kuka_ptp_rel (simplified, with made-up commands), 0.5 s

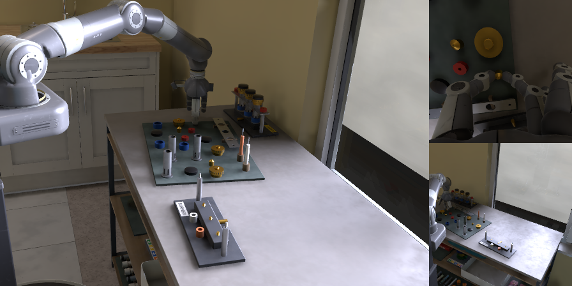R joints -16 73 -5 47 -14 71 -60, 780 185 36, 0 0 -100, 61 80 0, 13, tips 0 -23 175, 30 112 168, 0 13 178, -30 107 171. Torso joints 816. Base. Camera -284 -1272 759, 57 71 -42, 80 -60 6

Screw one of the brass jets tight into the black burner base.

PTP_REL {A1 0.79, A2 -11.10, A3 -0.29, A4 9.06, A5 -0.92, A6 2.31, A7 -1.47}
GRIP(0.0)
SET_index({index_x 0.0, index_y -7.7, index_z 4.0})
